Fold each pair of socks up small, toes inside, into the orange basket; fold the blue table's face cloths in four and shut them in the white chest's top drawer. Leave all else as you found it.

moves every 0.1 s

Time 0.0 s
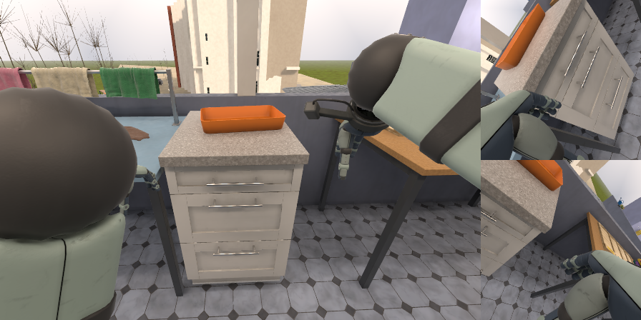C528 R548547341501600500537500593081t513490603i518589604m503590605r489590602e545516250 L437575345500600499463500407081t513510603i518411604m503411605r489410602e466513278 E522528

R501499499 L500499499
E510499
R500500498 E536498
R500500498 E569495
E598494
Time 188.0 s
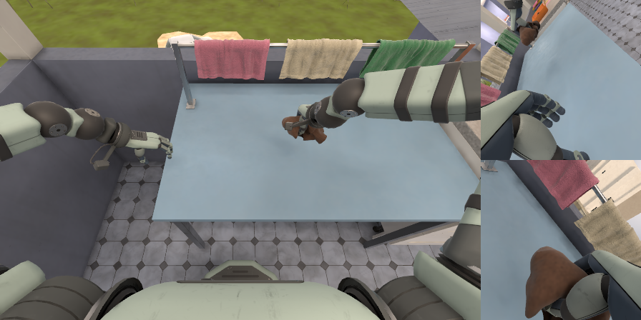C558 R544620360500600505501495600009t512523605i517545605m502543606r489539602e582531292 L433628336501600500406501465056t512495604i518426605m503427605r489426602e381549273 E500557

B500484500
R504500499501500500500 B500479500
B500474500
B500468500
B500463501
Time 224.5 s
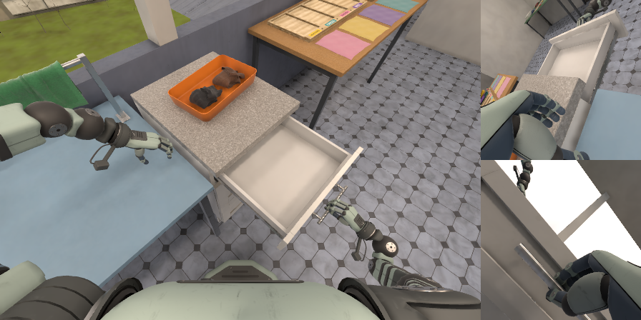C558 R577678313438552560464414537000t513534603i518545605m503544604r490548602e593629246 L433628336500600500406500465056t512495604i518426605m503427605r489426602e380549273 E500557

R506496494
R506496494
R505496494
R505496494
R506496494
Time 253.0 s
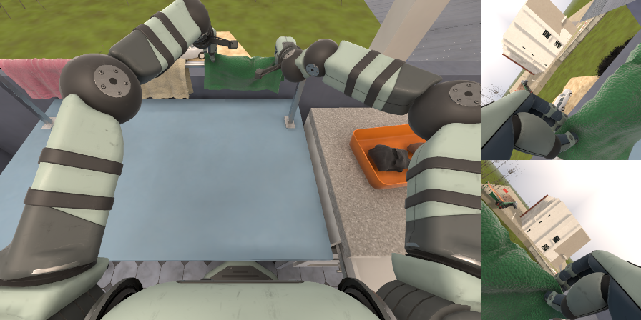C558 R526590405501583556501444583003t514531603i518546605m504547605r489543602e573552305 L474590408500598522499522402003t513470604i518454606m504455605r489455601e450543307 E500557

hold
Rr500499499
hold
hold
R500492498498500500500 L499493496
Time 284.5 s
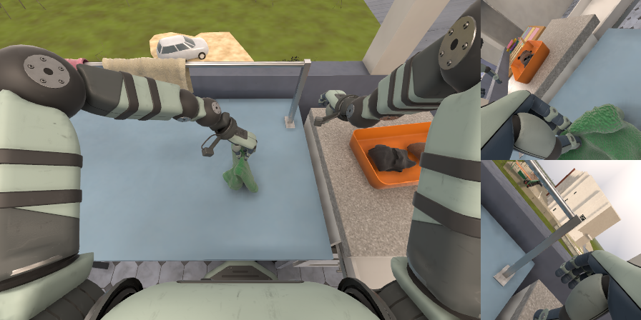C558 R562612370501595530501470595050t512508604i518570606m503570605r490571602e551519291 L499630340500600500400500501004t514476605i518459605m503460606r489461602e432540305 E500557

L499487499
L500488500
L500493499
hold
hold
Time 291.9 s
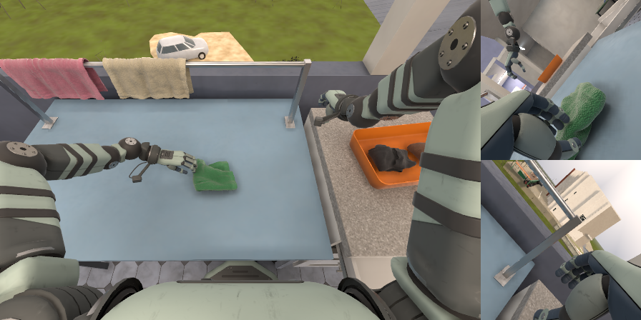C558 R562612370501595530501470595050t512508604i518570606m503570605r490571602e551519291 L450656341542591499409542500023t513478604i517442605m504442605r490442602e396574296 E500557

L497496499499499502500
L498495499500500502500
L498496499500500502500
L499497499
hold
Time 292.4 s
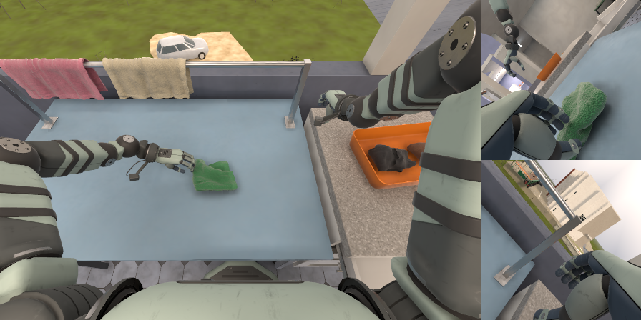C558 R562612370501595530501470595050t512508604i518570606m503570605r490571602e551519291 L448654341540592499408540500024t513479604i517442605m504442605r490442602e396571296 E500557

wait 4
L502499498
hold
hold
hold
L495494502501500504500t500504500i500496500m500496500r500496500
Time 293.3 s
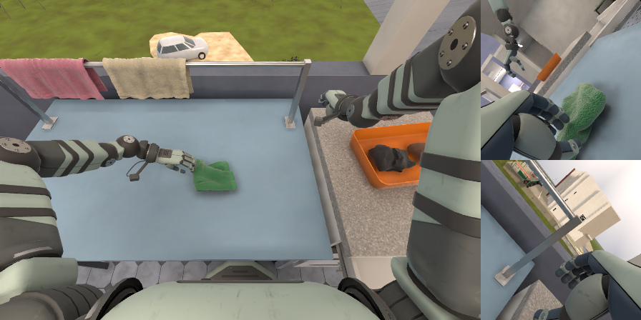C558 R562612370501595530501470595050t512508604i518570606m503570605r490571602e551519291 L448654340539592499408539500024t513479604i517442605m504442605r490442602e396571296 E500557

L490488504501500507500t500508500i500492500m500492500r500492500
L487482506501501510500t500511500i500490500m500490500r500490500e501477500
L485481507500501512500t500512500i500489500m500489500r500489500
L484480507500500512500t500511500i500489500m500489500r500489500
L484481507500500512500
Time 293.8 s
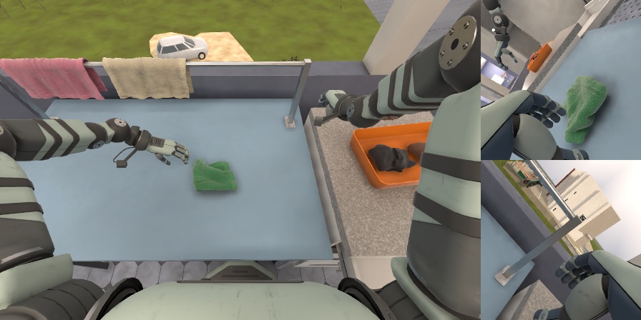C558 R562612370501595530501470595050t512508604i518570606m503570605r490571602e551519291 L440645344521598500402521501055t513494604i517426605m503427605r490426602e397558295 E500557

L485483506501500511500
L488485505501501510500r500499500
L493491502
L498497500500500502500
hold
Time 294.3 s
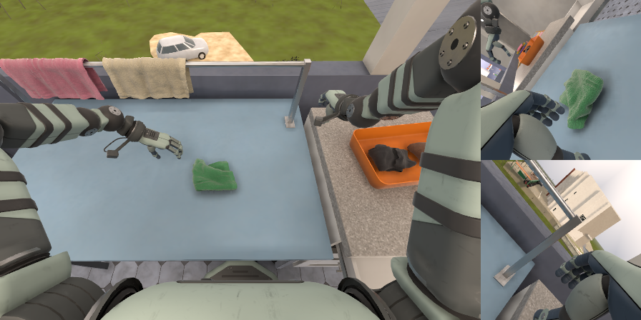C558 R562612370501595530501470595050t512508604i518570606m503570605r490571602e551519291 L435641347510600500400510501060t513497604i517424605m503424605r489424602e400550295 E500557

hold
R490501497499496500500t500499500i500501500m500501500r500502500 L503499497t500496500i500502500m500502500r500502500
R480502496499493500500 L504500495t500497500i500501500m500501500r500504500
R474502496498491500500i500501500m500501500 L505500494t500489500i500506500m500503500
R472503497498490500500 L505501493t500498500i500502500m500501500r500501500
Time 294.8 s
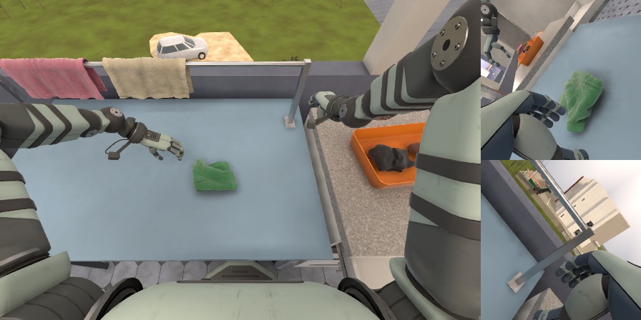C558 R554613369498596527491473596051t512507604i518571606m503571605r490572602e549519291 L436641345510600500400510501051t513490604i517428605m503426605r490427602e400549295 E500557

R470504497498489500500 L505501493t500497500i500502500m500501500r500501500
R468505495498489500500 L505501493t500503500m500502500
R467506495498488500500 L506501493
R466506495498487499500 L507501492
R465507495497486499500 L507501492
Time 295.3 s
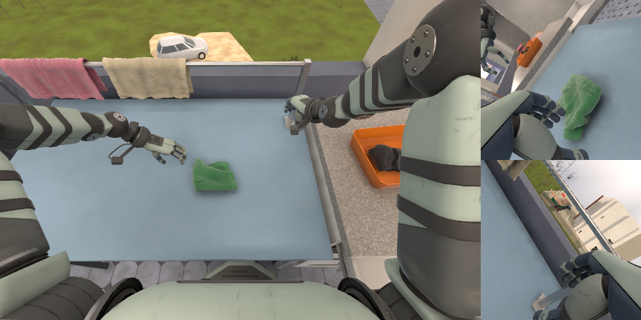C558 R536616367494597522470477592051t512507604i518571606m503571605r490572602e544520292 L439642342510600500401510501051t513492604i517428605m504428605r490428602e400548295 E500557

R465507494497486500500 L507502492
R465508494497486500500 L507502492
R465509494497485499500 L508502492
R464510493498485499500 L508502493
R465511493498485498500 L508502493
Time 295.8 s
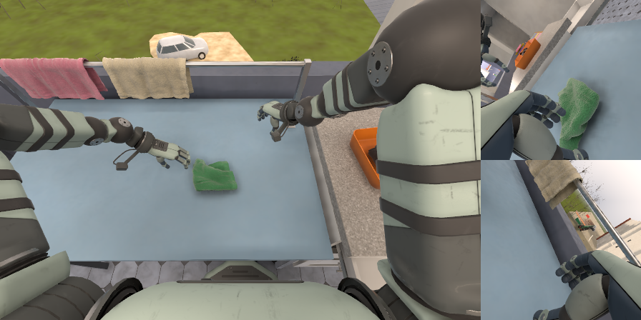C558 R516622364490598515445482582051t512507604i518571606m503571605r490572602e539524295 L443644338510600500401510501051t513492604i517428605m504428605r490428602e400547295 E500557

R466512493498484498500 L509502493
R466513493498484498500e492515510 L509503493
R467514493498484498500e497516511 L509503493
R468515493498484497500e496518511 L510503494
R468515493498484497500e498519511 L510503494500499501500
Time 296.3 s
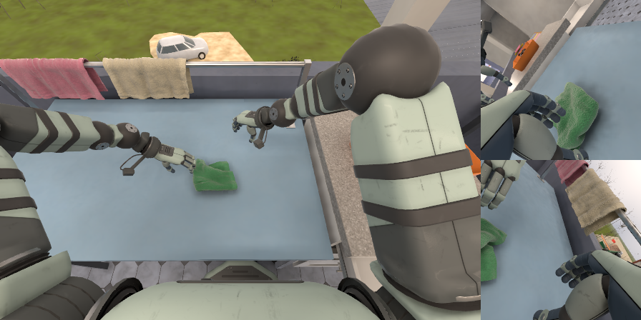C558 R497630361492599508423489562051t512507604i518571606m503571605r490572602e535532300 L447646335510600500400510501051t513492604i517428605m504428605r490428602e402547295 E500557

R468515492498484498500e498521511 L510502494
R470515492497485498500e499523512 L509502495500498502500
R470515492497485498500e497524511 L510503495500498502500
R471514493498485498500e498524510 L510503495500498502500
R472514492499485498500e494526509 L509504495500498502500
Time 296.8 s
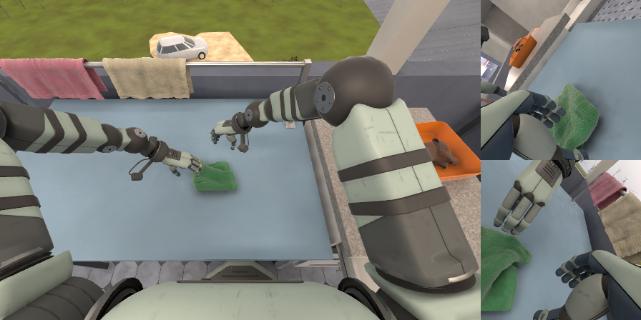C558 R481638357495600501408495538051t512507604i518571606m503571605r490572602e533543305 L452648333507600500400507498051t513492604i517428605m504428605r490428602e404546296 E500557

R473514492500485499500 L509504495500498502500
R474513492500486499500 L509503495500498502500
R475513491500486499500e492526505 L509503495500498502500
R477512491500487499500 L508503496500498502500
R479512493500488499500 L508503496
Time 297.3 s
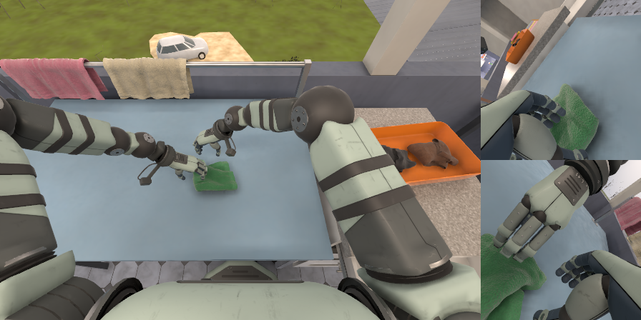C558 R467646354498600500401498514051t512507604i518571606m503571605r490572602e528556307 L456650331503600500400503494051t513492604i517428605m504428605r490428602e407546298 E500557

R480511493500488499500 L508503496500499501500
R481511493500488499500 L507503496500499502500
R483510493500490499500 L506502497500498502500
R485509493500491499500 L506502497
R488507494500492500500 L506502497500499501500
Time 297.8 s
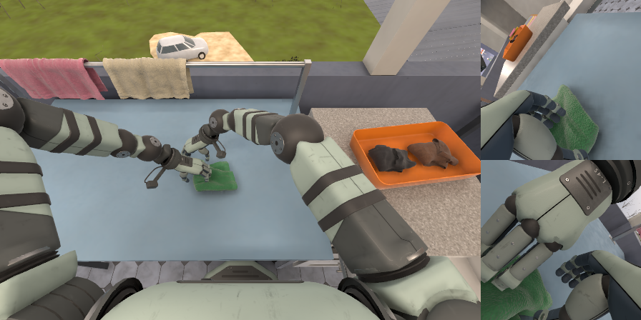C558 R458652351500600499400500494051t512507604i518571606m503571605r490572602e521569307 L459652330501600500400501492051t513492604i517428605m504428605r490428602e409546299 E500557

R493504496500495500500
hold
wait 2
L501499499
hold
R502499498
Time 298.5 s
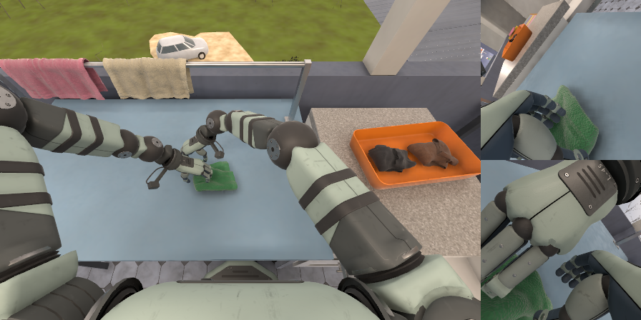C558 R456653350500600499400500491051t512507604i518571606m503571605r490572602e520573306 L460652330500600500400500491051t513492604i517428605m504428605r490428602e410546300 E500557

R503498498
hold
hold
hold
R500502498501500499500t500503500i500497500m500497500r500497500 L501502499500500499500
R499505498t501508500m500498500 L501505498
